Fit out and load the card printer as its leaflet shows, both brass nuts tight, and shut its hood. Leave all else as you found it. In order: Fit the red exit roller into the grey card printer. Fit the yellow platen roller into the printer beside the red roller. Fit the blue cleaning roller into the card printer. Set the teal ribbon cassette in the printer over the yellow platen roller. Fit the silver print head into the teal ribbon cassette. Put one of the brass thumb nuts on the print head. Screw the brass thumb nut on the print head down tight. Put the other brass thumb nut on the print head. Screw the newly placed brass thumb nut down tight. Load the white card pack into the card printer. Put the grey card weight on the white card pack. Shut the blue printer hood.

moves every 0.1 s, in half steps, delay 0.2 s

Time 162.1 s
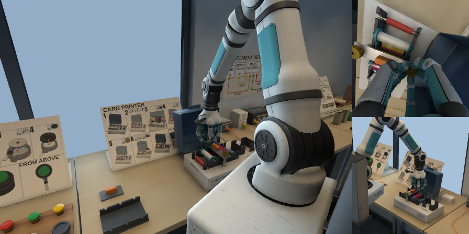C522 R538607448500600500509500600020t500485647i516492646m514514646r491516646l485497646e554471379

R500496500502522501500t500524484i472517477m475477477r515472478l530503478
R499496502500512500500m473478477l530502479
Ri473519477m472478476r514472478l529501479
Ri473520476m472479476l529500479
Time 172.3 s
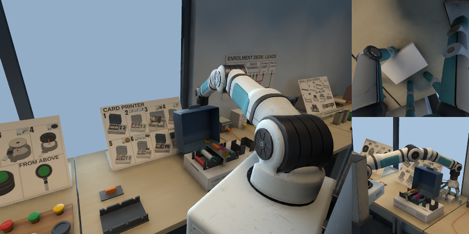C522 R539634516500600490444508582078t500441647i610464632m524533647r476533647l391465633e551534428

Rm496496500r503496500
Rm497495500r503496500
Rm497495500r503496500
Rm497495500r503496500
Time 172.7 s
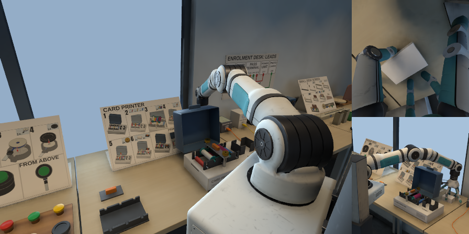C522 R539634516500600490444508582070t500441647i610464631m520528647r479529647l391465633e551534428

Rm496495500r503496500
Rm496495500r503496500
Rm496495500r503496500
Rm496495500r503496500
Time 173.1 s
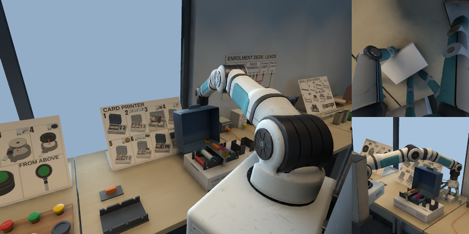C522 R539634516500600490444508582062t500441647i611464631m516522647r482524647l391465633e551534428

Rm496495500r503495500
Rm496495500r503495500
Rm496495499r504495499
Rm496494499r504495499
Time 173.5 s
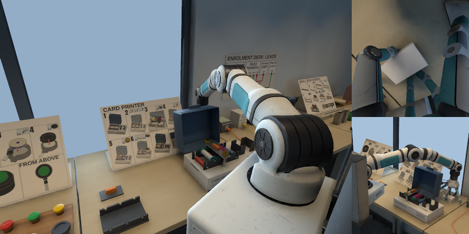C522 R539634516500600490444508582053t500441647i611464631m512516647r486519647l391465633e551534428

Rr504496500
Rm497496500r503496500
Rm497496500r503496500
Rm500500499r503496500
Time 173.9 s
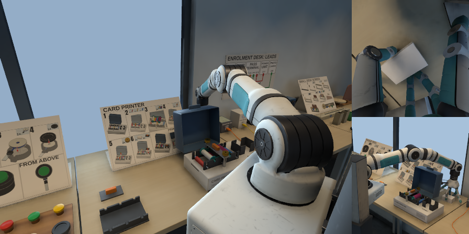C522 R539634516500600490444508582044t500441647i611464631m508511647r490514647l391465633e551534428

Rm501500499r503496500
Rr503495500
Rr504495499
Rt500505499i501499499m497496498r503496497l497499497
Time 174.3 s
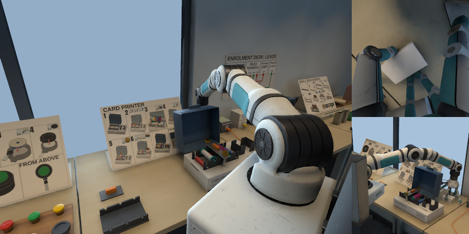C522 R539634516500600490444508582041t500441647i611464631m508510647r493510647l391465633e551534428

Rt500513498i499500501m493492494r506492493l499500499
Rt500520497i495501504m490488491r509488490l502501502
Ri493502506r509488490l505501504
Rt500519497i493502505m491488492r510487491l505501504
Ri494502505m491488492l505501503
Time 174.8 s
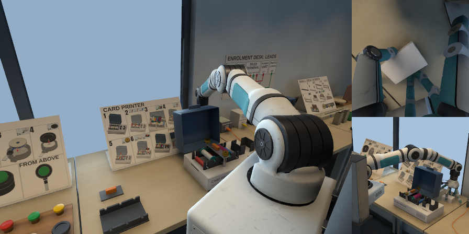C522 R539634515500600490444508582036t500443647i609464632m507508645r494508646l393465635e551534428

Ri494502504l504501503
Ri494502504r510487490l503501502
Ri498501502l504502503
Rl502501501
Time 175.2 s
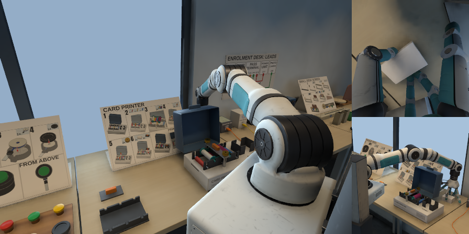C522 R539634516500600490444508582035t500443647i602467638m506508646r494508647l399467639e551534428

Rm490488491l502501501
hold
Rl503501502
R500494496
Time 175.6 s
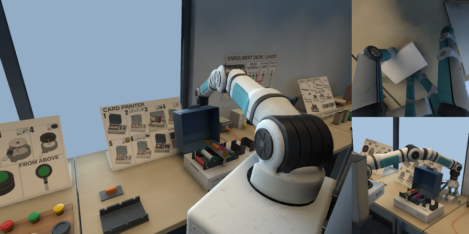C522 R539634516500600490444508582035t500443647i598468641m506508646r494508647l403468641e551534428

hold
hold
hold
R499464502500498500500
R498430508502496501500
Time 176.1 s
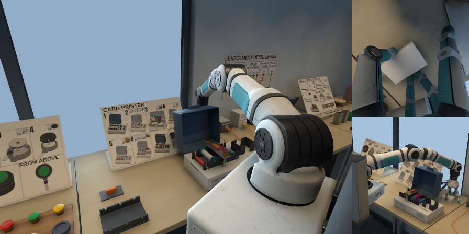C522 R539634515500600490444508582035t500443647i598468641m506508646r494508647l405469643e551533428

R494400525505492508500
R495384535507490511500
R503372534510492515500
R513368522510494515500
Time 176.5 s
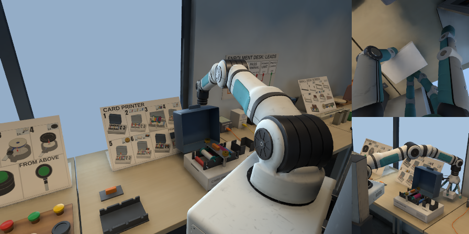C522 R539622518498600492441506581035t500443647i598468641m506508646r494508647l405469643e552529427

R532372498507500516500
R549380476503508514500m490487490r509488491
R568394457501512510500
R583412447499514506500
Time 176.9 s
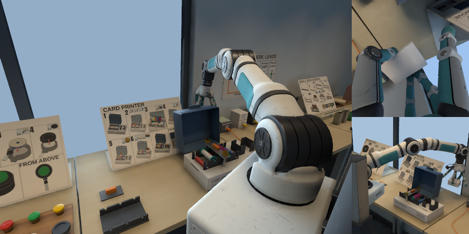C522 R541596523488599498438494578035t500443647i598468641m506508646r494508647l405469643e557518424

R601444444496512502500
R612480446492506498500
R608520441491498492500
R591546431492492490500
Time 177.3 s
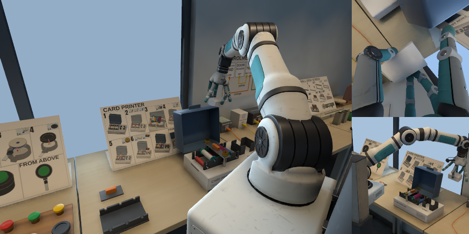C522 R559578514482598500446490584035t500443647i598468641m506508646r494508647l405469643e566499413

R562554409493488489500
R537552389494490487500
R513546377494496487500
R502542373496504488500
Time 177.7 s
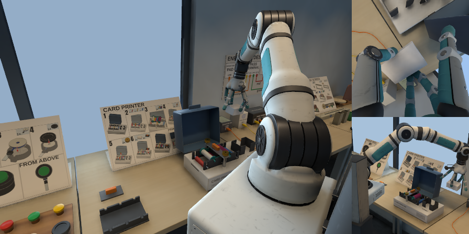C522 R578586499488599494442498582035t500443647i598468641m506508646r494508647l405469643e572491406

R497538377496512488500
R495538385496518488500
R495536411498518492500
R496534441499514495500
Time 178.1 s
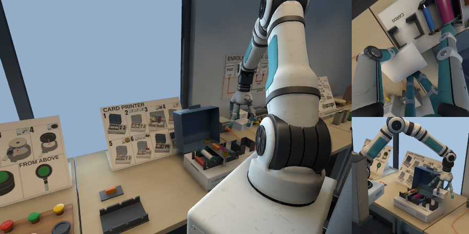C522 R580596473496600491444505583035t500443647i598468641m506508646r494508647l405469643e570479393

R498520473
hold
hold
Rm490486489r510489491
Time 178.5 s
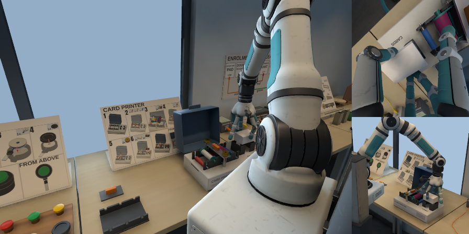C522 R579603459500600491453508588035t500443647i598468641m506508646r494508647l405469643e569475387

hold
R499498497498502499500
R496502500499504497500
R495508501502502497500
R497514501
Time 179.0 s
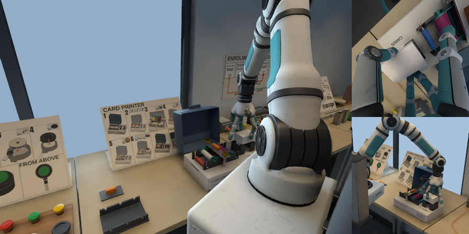C522 R579603459500599490453509588035t500443647i598468641m506508646r494508647l405469643e569476388

R501520498
R501526498
R501530498
R499532497
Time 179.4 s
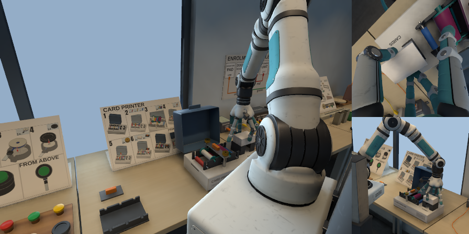C522 R578607460501600491454509589035t500443647i598468641m506508646r494508647l405469643e568477390

R500530496
R499526497
R499518497
hold
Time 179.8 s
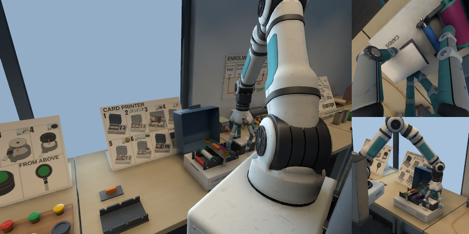C522 R578614460501600491454509588035t500443647i598468641m506508646r494508647l405469643e569480394

hold
Rm489486488r509490492
hold
R499498497t500510499i501500499m494493495r505495496
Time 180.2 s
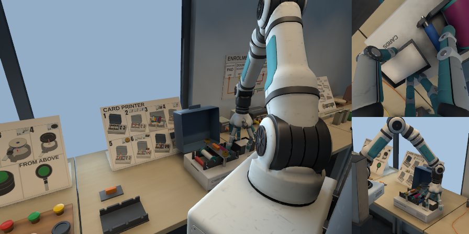C522 R578617460501600491454509588035t500443647i598468641m506508646r494508647l405469643e569481395

R499498497500502500500t500499500i501500500m501500500r501500500
Rr500501500
Rm501500500
Rt500500499m500500499r500500499
R501498498t500499500i499500501m500501499r500501499
Rt500499500i500500501m501501499r499501499
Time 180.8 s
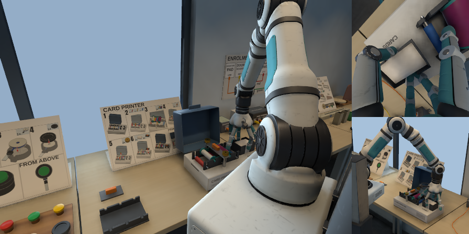C522 R578617460501600491455509589039t500441647i598468641m507509647r493509648l405469643e569481395

Ri499500501
Ri502499498m501502500r499501500l497499498
Rt500501500i507498495m503505501r498504500l490497493
Rt500502500i511496492m505507501r496506500l490497493
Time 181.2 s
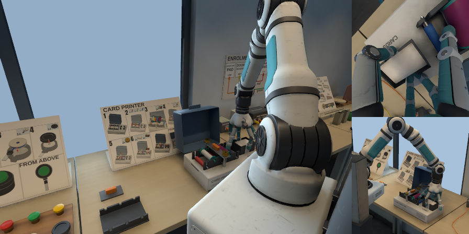C522 R578617460501600491455509589042t500440647i598468641m508510645r492510647l405469643e569481395

Rt500503500i506498496m506509501r495508500l490497492
R498494496t500501500i512496489m503505500r496505500l489496491
R491472492t500504500i509498492m496495499r504495499l493498494
R479448488t500511499i504499497m492489496r508489496l501500500
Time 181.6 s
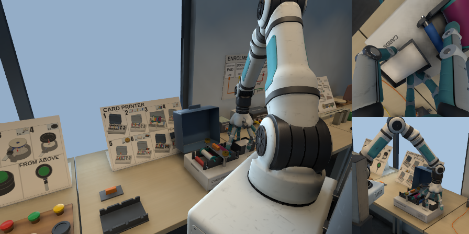C522 R579616460501600491455509589052t500441647i603466638m513518646r488517646l394466635e569481395

R450434474t500517497i494502505m490486492r511485492l505502504
R418436462500498500500t500517497i494502505r506491493l505502504
R399446451t500513497i494502505m497497496r502498496l503501502
R392456447499500502500t500496502i508498493m507513505r492514505l490497491
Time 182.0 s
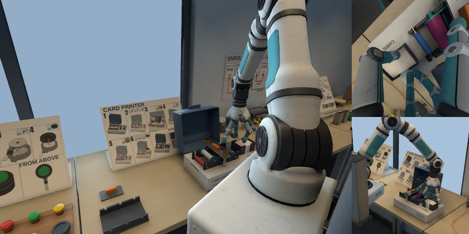C522 R571606456501600491455509589026t500455645i606465635m507507642r494506642l396466637e566476388

R389468444499502502500t500495503m507513506
R386480445500504500500t500499503l488496490
R384494444501506498500t500507501i503499497
R384506441503508499500t500510500m501502501r499502501
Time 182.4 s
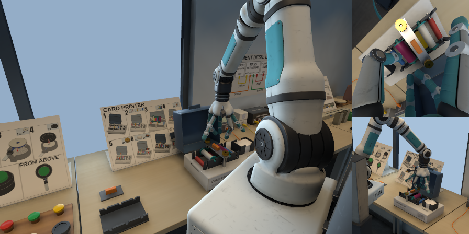C522 R548598445501600491455508589040t500456646i611464631m512516645r488516645l393466635e559469375

R385514442503506499500t500511500
R386520445502506501500t500511500
R385524447502504501500t500507500m500499500r501499500
R385526447503500502500t500506497i497501503m496494497r504494497l502500501
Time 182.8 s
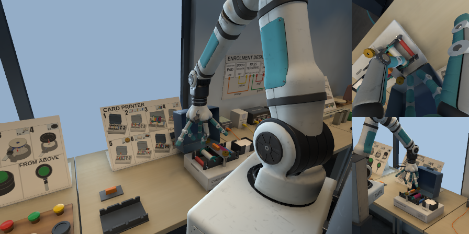C522 R523599433503600493459507591036t500469647i613464629m513518646r486518646l387464629e551467369

R386528450502496504500t500501500i500499500m500501500r500501500l500500499
R386528450502496504500t500501500i501500500m501501500r499501500l499500499
R385530451502496504500t500504499i499500501m498498499r502498499l500500501
R385532454502494504500t500511495i496502504m494492496r506492496l504501503
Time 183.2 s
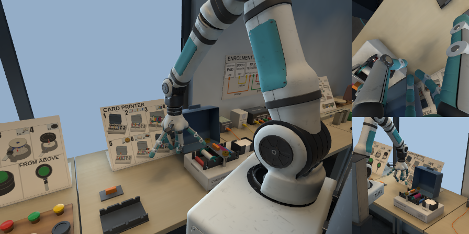C522 R498605423503600496459505591028t500475646i612463630m512516645r488517645l389464630e542469369

R385534454501492503500t500513493i493502506m493490494r507490494l506502505
R385536454502492504500t500497503i502499498m503504502r497504502l498499498
R385536454502494504500m506508504
R386534457502494504500t500492505
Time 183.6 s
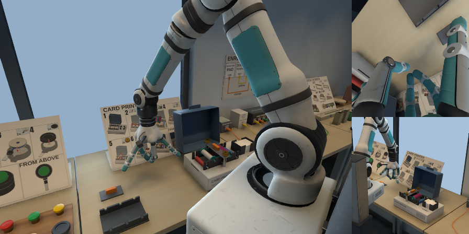C522 R473612413503600498455503589010t500486641i608465634m507510642r493510642l394466636e528474370

R388536458502492504500l497499497
R394538459501492503500
R415540467501494503500
R441538478l498500498
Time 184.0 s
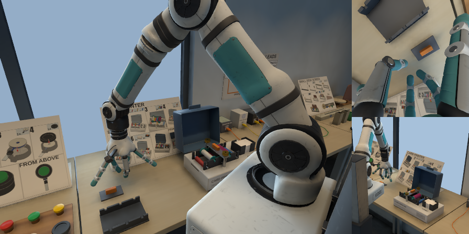C522 R449620404502600500450501587029t500477647i612463629m513518646r487518646l388463630e513483370

R471524490
Rl497499497
hold
hold
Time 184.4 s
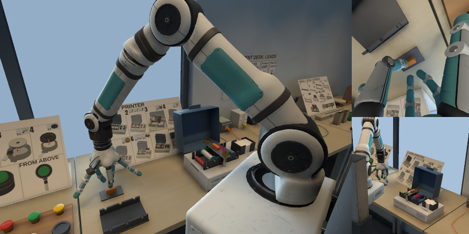C522 R438626399501600500449501586030t500477647i613463629m514518646r487518646l389464631e503491369

hold
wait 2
R505500503
hold
hold
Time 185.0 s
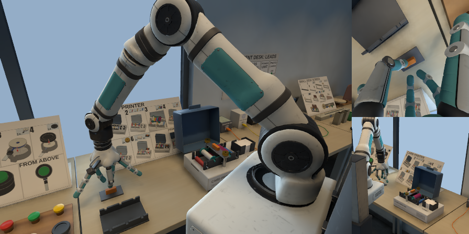C522 R438626400501600500449500586030t500477647i613463629m514518646r487518646l388464630e503491369

hold
R504512498501504503500
R505526496501508503500
R505532499499508502500
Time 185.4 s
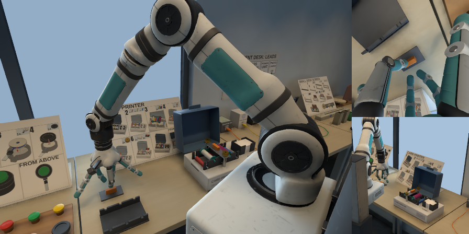C522 R438627400500600500449500586030t500477647i613463629m514518646r487518646l388464630e503491369

R503530499
R502526501
R503518499t500502500m499499500r501499500l499500499
R504508500t500505500m497497500r503497500
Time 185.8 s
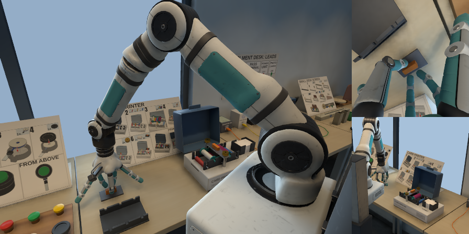C522 R438634399499600500453500588030t500477647i613463629m514518646r487518646l388464630e501494371

Rt500505500
R503498499t500505500m497496500r503496500
Rt500505500m497496500r502496500
Rt500505500m497496500r502496500
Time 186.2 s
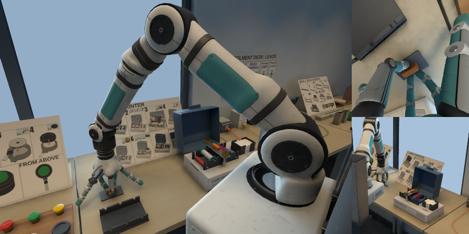C522 R439636400499600500453500588022t500482647i613463629m511516646r489516646l389464631e500496371

R502498501t500505500m497496500r503496500
Rt500501499m500499499r501499499
Rt500506496i499501501m497495497r503495497l499499499
Rt500512492i496502504m495492494r505491494l502500502
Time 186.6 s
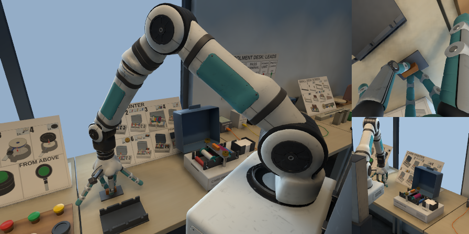C522 R439636399499600500453500588015t500486648i613463629m509513647r491513647l389464631e500496371

Rt500515491i493502506m493489493r507489493l505502504
Rl507503506
Ri494502505l506502505
Ri494502505l506502505
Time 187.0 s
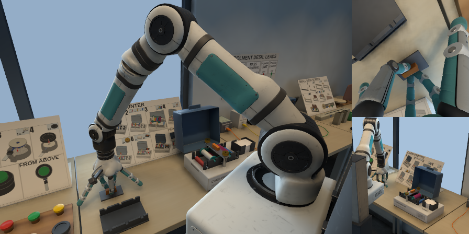C522 R439636400499600500453500588012t500487646i608465634m508512646r492512646l393465634e500496371

Ri494502505m495490494l505501504
hold
hold
hold
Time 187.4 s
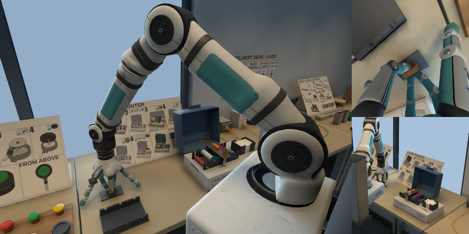C522 R439636400499600500453500588012t500487646i601467639m507512646r493512646l400467640e500496371

R503494499r505489493
hold
hold
hold
R510470503
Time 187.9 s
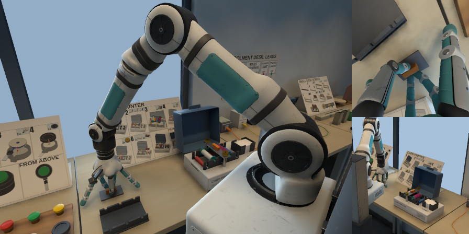C522 R439635399499600500453500588011t500487646i600468640m507512646r492512646l402468641e500496371

R524444510
R558434523502502501500m496489494r504489494
R593442535
R612448542501502498500
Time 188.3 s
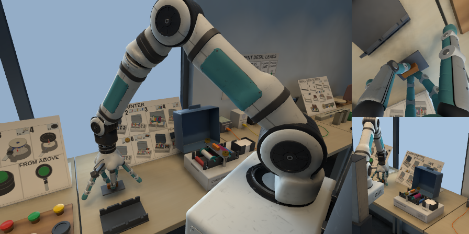C522 R442628401499600500453500588011t500487646i600468640m507512646r492512646l402468641e503492370

R618454545501502498500
R618458545503502499500
R618460545503504499500
R618458545
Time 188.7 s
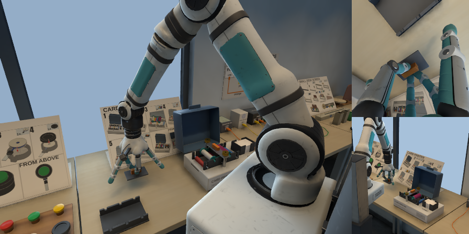C522 R465618410499600501454498589011t500487646i600468640m508512646r492511646l402468641e519480371

R618458545
R618456545501502498500
R618456545
R618454545501502498500m497489494r503488493
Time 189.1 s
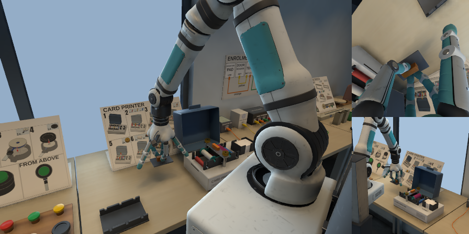C522 R490610419499600502456497590011t500487646i600468640m508512646r492511646l402468641e535471369

R618454545
R618458545
R619462546
R621470547
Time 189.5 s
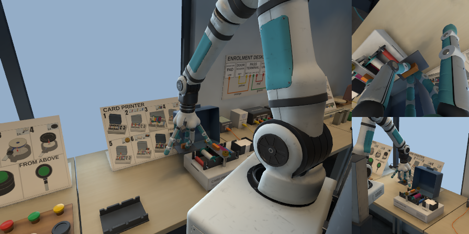C522 R515600429498600503457497590011t500487646i600468640m508511646r492511646l402468641e549466364

R622480546499500497500
R624490547499498497500
R624498547499498497500
R624506547499498497500
